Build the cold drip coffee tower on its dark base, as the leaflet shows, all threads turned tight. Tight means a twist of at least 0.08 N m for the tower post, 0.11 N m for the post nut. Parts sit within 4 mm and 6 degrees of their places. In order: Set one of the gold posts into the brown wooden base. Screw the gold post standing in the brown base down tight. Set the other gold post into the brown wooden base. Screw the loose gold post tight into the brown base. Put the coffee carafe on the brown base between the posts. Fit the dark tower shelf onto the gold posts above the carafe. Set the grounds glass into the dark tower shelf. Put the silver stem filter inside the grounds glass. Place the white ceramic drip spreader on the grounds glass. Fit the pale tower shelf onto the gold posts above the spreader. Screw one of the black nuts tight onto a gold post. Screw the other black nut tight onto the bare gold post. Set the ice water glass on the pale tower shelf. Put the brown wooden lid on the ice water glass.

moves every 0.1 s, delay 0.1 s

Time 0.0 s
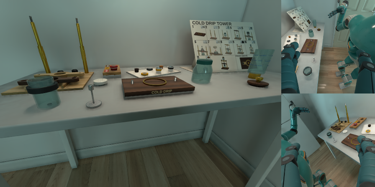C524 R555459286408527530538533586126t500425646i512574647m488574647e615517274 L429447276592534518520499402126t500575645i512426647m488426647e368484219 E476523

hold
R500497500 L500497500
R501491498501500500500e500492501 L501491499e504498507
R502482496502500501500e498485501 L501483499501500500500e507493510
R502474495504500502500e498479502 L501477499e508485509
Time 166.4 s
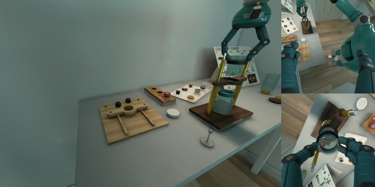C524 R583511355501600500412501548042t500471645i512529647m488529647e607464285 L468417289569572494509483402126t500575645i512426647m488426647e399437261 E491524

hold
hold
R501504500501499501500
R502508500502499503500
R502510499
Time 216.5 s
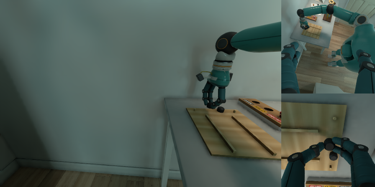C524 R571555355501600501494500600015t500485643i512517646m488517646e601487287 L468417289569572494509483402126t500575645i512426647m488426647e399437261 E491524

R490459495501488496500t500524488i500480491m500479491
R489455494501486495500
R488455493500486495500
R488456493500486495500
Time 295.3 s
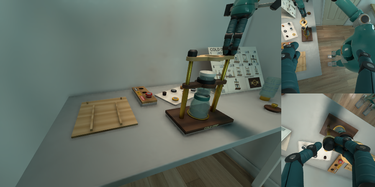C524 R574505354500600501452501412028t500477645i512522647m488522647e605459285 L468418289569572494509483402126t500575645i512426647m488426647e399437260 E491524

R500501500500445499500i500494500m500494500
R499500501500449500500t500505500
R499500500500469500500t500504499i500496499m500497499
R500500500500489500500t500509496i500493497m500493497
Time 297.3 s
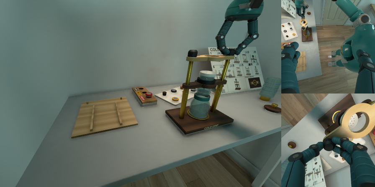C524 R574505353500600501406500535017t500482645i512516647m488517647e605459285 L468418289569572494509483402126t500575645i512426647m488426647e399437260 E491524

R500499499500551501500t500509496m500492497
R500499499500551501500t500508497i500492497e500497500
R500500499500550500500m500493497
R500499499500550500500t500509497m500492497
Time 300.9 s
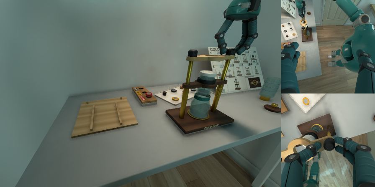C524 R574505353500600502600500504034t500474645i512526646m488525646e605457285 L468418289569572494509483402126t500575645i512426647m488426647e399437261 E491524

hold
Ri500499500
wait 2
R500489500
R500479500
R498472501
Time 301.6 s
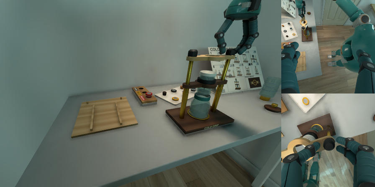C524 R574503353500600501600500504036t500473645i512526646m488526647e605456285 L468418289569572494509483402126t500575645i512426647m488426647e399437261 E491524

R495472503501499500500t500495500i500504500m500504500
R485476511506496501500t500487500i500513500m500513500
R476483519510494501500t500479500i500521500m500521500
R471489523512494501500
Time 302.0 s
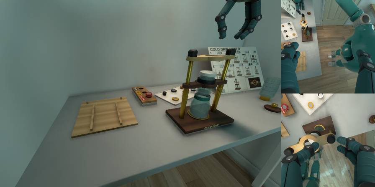C524 R571492356499600506600500507046t500468645i512531646m488530647e602452287 L468417289569572494509483402126t500575645i512426647m488426647e399437261 E491524

R470493524513494502500e488496506
R476495520511495502500i500504500
R484496514508496501500
R492499507
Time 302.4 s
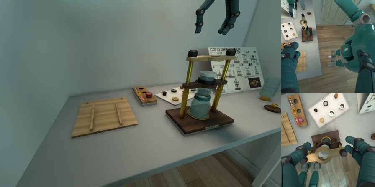C524 R558488366495597524599501516079t500452645i512547646m488547647e596451289 L468418289569572494509483402126t500575645i512426647m488426647e399437260 E491524

hold
hold
hold
B502499497
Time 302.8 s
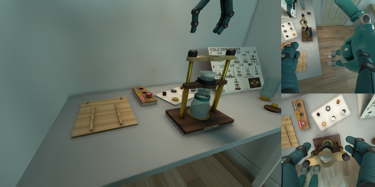C524 R556488367495597525598501517079t500451645i512548646m488547647e595451290 L468418289569572494509483402126t500575645i512426647m488426647e399437261 E491524

B506494489
B513486477
B519479466
B525473456
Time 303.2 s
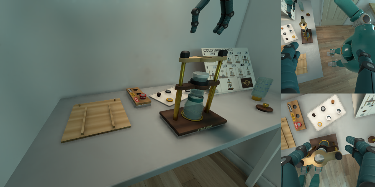C524 R556487367495597526598500517079t500451645i512548646m488547647e596451290 L468418289569572494509483402126t500575645i512426647m488426647e399437261 E491524

B528469449
B530466444
B531465443
B531465443
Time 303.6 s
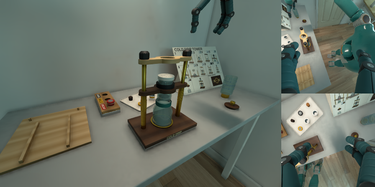C524 R556488367495597526598501517079t500451645i512548646m488547647e596451290 L468418289569572494509483402126t500575645i512426647m488426647e399437261 E491524

B529468447
B525472453
B521477462
R498498497 B515484472
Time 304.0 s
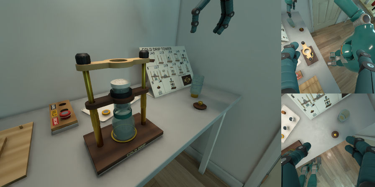C524 R556488367495597525598501517079t500451645i512548646m488547647e595451289 L468418289569572494509483402126t500575645i512426647m488426647e399437260 E491524

B509491484
hold
hold
hold
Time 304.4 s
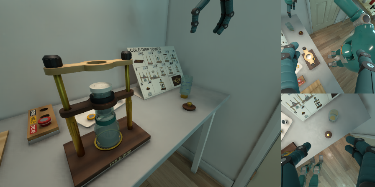C524 R556488367495597525598501517079t500451645i512548646m488547647e596451290 L468418289569572494509483402126t500575645i512426647m488426647e399437260 E491524

hold
hold
hold
hold
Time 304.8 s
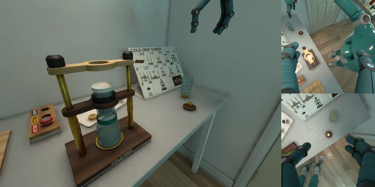C524 R556488367495597525598501517079t500451645i512548646m488547647e595451289 L468418289569572494509483402126t500575645i512426647m488426647e399437260 E491524

hold
R500511505504500500500
R501524510509501501500
R502537514513502502500
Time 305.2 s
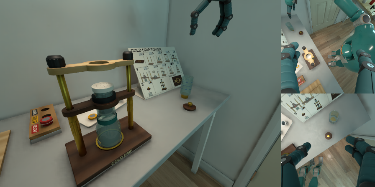C524 R556493370494595531599500517079t500451645i512548646m488547647e598454289 L468418289569572494509483402126t500575645i512426647m488426647e399437261 E491524

R503543516517502502500
R505548516519501502500
R507549515519501502500
R510549513519502502500e519525487
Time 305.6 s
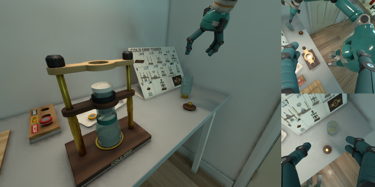C524 R558513377492583555599500514079t500451645i512548646m488547647e607466284 L468418289569572494509483402126t500575645i512426647m488426647e399437261 E491524

R512549511519502502500e516525487
R513548509519501502500
R513545508518501502500
R511536505514501501500
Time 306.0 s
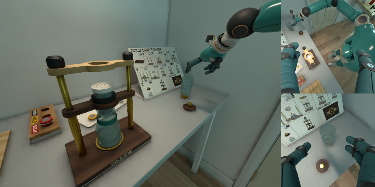C524 R562531381491567573599500512079t500451645i512548646m488547647e612475280 L468418289569572494509483402126t500575645i512426647m488426647e399437260 E491524

R509525503510500501500e505531490
R506512502506500500500e503521493
R503505500
hold
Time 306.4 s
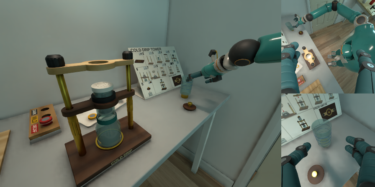C524 R565540383490557581599500512079t500451645i512548646m488547647e614487276 L468418289569572494509483402126t500575645i512426647m488426647e399437261 E491524

hold
hold
hold
R493501504e494508503
R487504508e488515506
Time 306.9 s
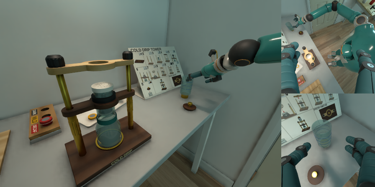C524 R565540383491557581599499512079t500451645i512548646m488547647e613488277 L468418289569572494509483402126t500575645i512426647m488426647e399437261 E491524

R488508511500501501500
R492509514
R495510516500500500500
R497511516
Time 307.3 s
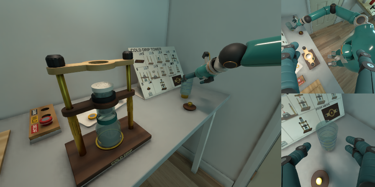C524 R560543388491557581599500511079t500451645i512548646m488547647e607493281 L468418289569572494509483402126t500575645i512426647m488426647e399437261 E491524

R498512515
R498511515
R499511515
R499509513
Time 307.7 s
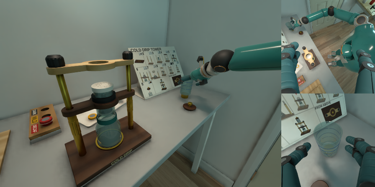C524 R559548395491557581599500511079t500451645i512548646m488547647e599496284 L468418289569572494509483402126t500575645i512426647m488426647e399437261 E491524

R499505507
hold
R501500500
Rt500505500i500495500m500496500
Rt500506500m500495500
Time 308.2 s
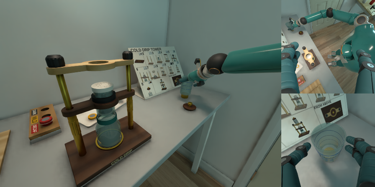C524 R559550398491557581599500511079t500451645i512548646m488547647e597497285 L468418289569572494509483402126t500575645i512426647m488426647e399437261 E491524

Ri500495500m500495500
Rt500505500i500495500m500495500
Rt500504500i500495500m500495500
Rt500505500i500495500m500495500
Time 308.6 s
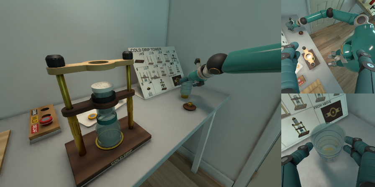C524 R559550398491557581599500511066t500458645i512541646m488541647e597497285 L468418289569572494509483402126t500575645i512426647m488426647e399437261 E491524

Rt500505500i500495500m500495500
Rt500505500i500495500m500495500
Rt500505500i500495500m500495500
Rt500501500i500499500m500499500
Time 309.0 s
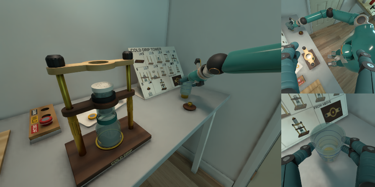C524 R559550398491557581599500511055t500464645i512536647m488536647e597497285 L468418289569572494509483402126t500575645i512426647m488426647e399437261 E491524

Rt500506499i500496499m500495499
Rt500513497i500491498m500490498
Rt500518496i500486498m500486498
Rm500487498
Rt500518496i500485498m500485498
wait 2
R500490500
R499479500
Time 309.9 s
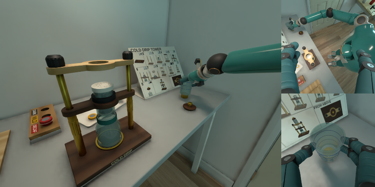C524 R559550398491557581599500511052t500465645i512534647m488535647e598496285 L468418289569572494509483402126t500575645i512426647m488426647e399437261 E491524

R495471497501500500500e509485500
R488472491503501500500e510489498
R477474483506502500500e508505493
R467478476508503500500e502525489
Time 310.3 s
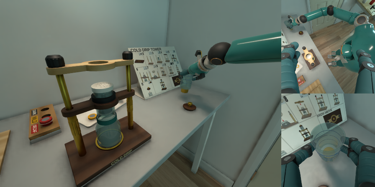C524 R557539396491556583599500511052t500465645i512534647m488535647e601492285 L468418289569572494509483402126t500575645i512426647m488426647e399437260 E491524

R462476473510504500500e494536488
R462476472511504500500e487541488
R462476472511504501500e479542488
R463477472510504500500e471542488
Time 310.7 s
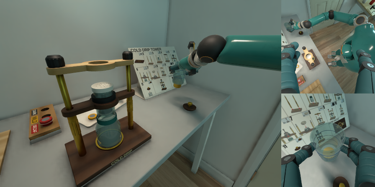C524 R539527383496542591600499505052t500465645i512534647m488535647e596510279 L468418289569572494509483402126t500575645i512426647m488426647e399437261 E491524

R463475472509503500500e470533491
R463475472508502500500
R464472473506501500500
R465471473505499500500
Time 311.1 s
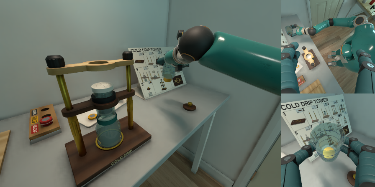C524 R524516370500530595600500500052t500465645i512534647m488535647e585520277 L468418289569572494509483402126t500575645i512426647m488426647e399437260 E491524

R467470473503497499500e483497509
R468468473501496499500e483492512
R468466473499494500500e482490513 L500500500
R470465474498493500500e481487514
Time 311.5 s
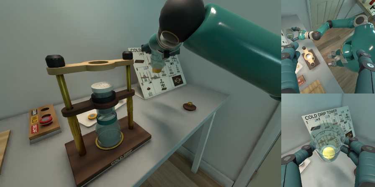C524 R510502358495527596600499505052t500465645i512534647m488535647e577518281 L468418289569572494509483402126t500575645i512426647m488426647e399437260 E491524

R471464474496492500500e480484515
R472463475495491500500e478481516
R472463474495491499500e476479516
R473464474494490499500e474478515
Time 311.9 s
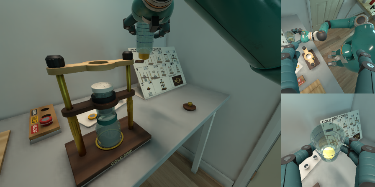C524 R497486346484532593598499517052t500465645i512534647m488535647e567510288 L468418289569572494509483402126t500575645i512426647m488426647e399437261 E491524

R472466471493488499500e475476513
R473472468493487498500e479475512
R475482466493486498500e482481509
R478492466492485497500e483490504
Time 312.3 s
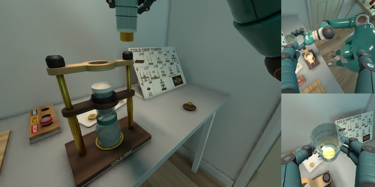C524 R487474334471541587595499533052t500465645i512534647m488535647e559502292 L468418289569572494509483402126t500575645i512426647m488426647e399437260 E491524

R481500467491484496500e486497500
R483505468492484496500e490499499
R485511471493486497500e500498501
R488514476494488497500e509493504
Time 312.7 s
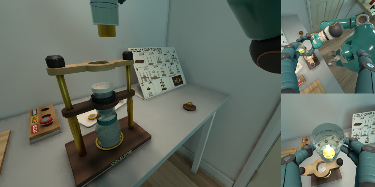C524 R477475317453554570583499556052t500465645i512534647m488534647e553499293 L468418289569572494509483402126t500575645i512426647m488426647e399437261 E491524

R493516485496492498500e514494503
R497518494e512503500
R499512498
hold
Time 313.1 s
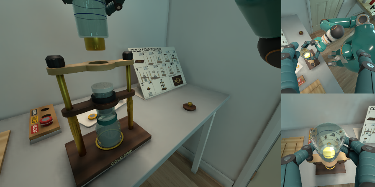C524 R474482312448558563577500564052t500465645i512534647m488534647e557499294 L468418289569572494509483402126t500575645i512426647m488426647e399437261 E491524

R500499500
hold
R501501500
R501506499
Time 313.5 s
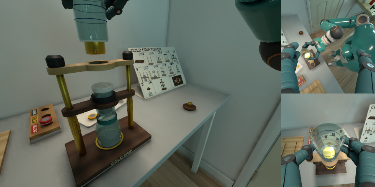C524 R474482312448558563577500564052t500465645i512534647m488534647e558499294 L468418289569572494509483402126t500575645i512426647m488426647e399437261 E491524

R502511499501500500500
R502512499
R501511499
R500512500
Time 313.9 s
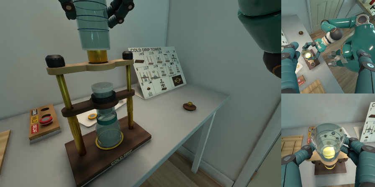C524 R475487311448558563577499564052t500465645i512534647m488535647e560503292 L468418289569572494509483402126t500575645i512426647m488426647e399437261 E491524

R500513500
R500512500
R500510500
hold
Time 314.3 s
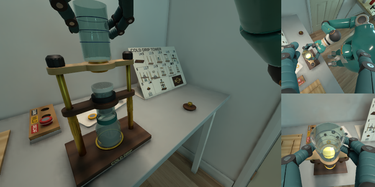C524 R475493311448558563577499564052t500465645i512534647m488535647e562506290 L468418289569572494509483402126t500575645i512426647m488426647e399437261 E491524

R501501500
R501501500500500499500
hold
Rt500514497i500489498m500489498
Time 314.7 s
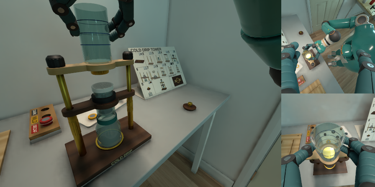C524 R475493311449558563577499564052t500465645i512534647m488535647e562506290 L468418289569572494509483402126t500575645i512426647m488426647e399437261 E491524

R500501500500500500500t500505499i500496499m500496499
Rt500499500i500501500m500501500
Rt500498500i500502500m500502500
Rt500497500i500503500m500503500
Rt500496500i500504500m500504500
Rt500491500i500508500m500508500
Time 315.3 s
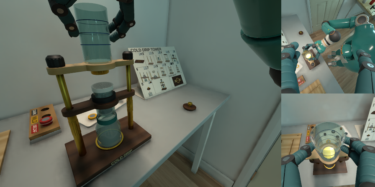C524 R475493311449558563577499564060t500461645i512538647m488538647e562507290 L468418289569572494509483402126t500575645i512426647m488426647e399437261 E491524

hold
hold
hold
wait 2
R505493493
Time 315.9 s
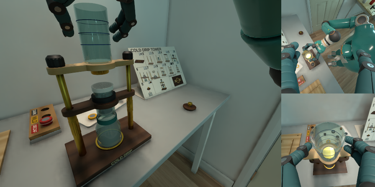C524 R475493311449558563577499564074t500454645i512544647m488544647e562507290 L468418289569572494509483402126t500575645i512426647m488426647e399437261 E491524

R512487486t500505500i500496500m500496500e502492504
R517485482500499500500t500513500i500488500m500488500e505490505
R521487484498498499500i500488500m500488500e514486506
R530499495495495496500t500512500i500488500m500488500e534486503
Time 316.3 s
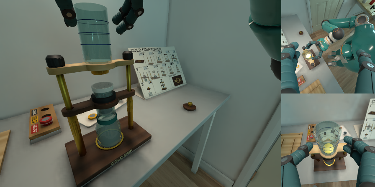C524 R481488305448558563576499565059t500462645i512538647m488538647e565502292 L468418289569572494509483402126t500575645i512426647m488426647e399437261 E491524

R539512506492491492500t500503500i500497500m500497500e557486497
R543522512490489491500t500514497i500490498m500489498e562494488
R543523515489489491500t500504500i500495500m500495500
R542526516489490491500t500511498i500490498m500490498
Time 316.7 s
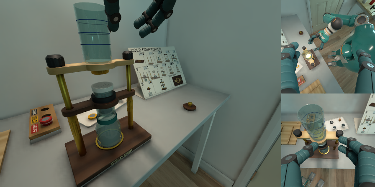C524 R497494308448570549567498574037t500474644i512528646m488527646e589500288 L468418289569572494509483402126t500575645i512426647m488426647e399437260 E491524

R541527517490492491500t500498502i500500501m500500501
R539528520491496492500i500501501
R536528523491499492500m500503501
R533529525492503493500t500498500
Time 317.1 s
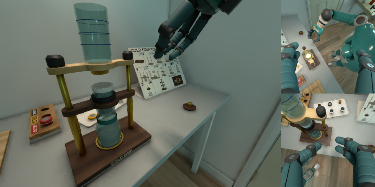C524 R515506316454583533560502580034t500474646i512525647m488525647e602501280 L468418289569572494509483402126t500575645i512426647m488426647e399437261 E491524

R531531527493507493500
R528532529494511494500
R526531531495513495500
R526531532495514495500
